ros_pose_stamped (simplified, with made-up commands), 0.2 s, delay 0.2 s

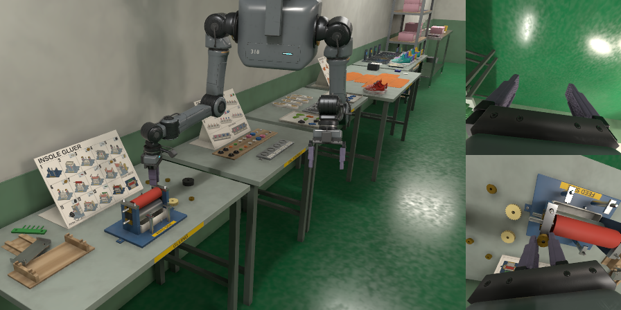R 409 -393 153, 0 0 -100, 98 19 0, 23. L 417 279 328, 34 8 -94, 2 100 9, 94. Base. Camera 1787 349 908, -89 -26 -38, -29 96 2
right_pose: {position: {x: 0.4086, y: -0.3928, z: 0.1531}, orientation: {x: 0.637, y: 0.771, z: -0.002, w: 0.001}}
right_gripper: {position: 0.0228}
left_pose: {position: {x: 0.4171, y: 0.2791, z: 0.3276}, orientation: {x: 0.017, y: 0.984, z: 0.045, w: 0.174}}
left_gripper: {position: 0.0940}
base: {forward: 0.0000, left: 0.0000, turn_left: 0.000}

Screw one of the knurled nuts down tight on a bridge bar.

right_pose: {position: {x: 0.4085, y: -0.3918, z: 0.1522}, orientation: {x: 0.897, y: 0.442, z: 0.000, w: 0.003}}
right_gripper: {position: 0.0099}
left_pose: {position: {x: 0.4170, y: 0.2792, z: 0.3276}, orientation: {x: 0.017, y: 0.984, z: 0.045, w: 0.174}}
base: {forward: 0.0000, left: -0.0001, turn_left: 0.000}
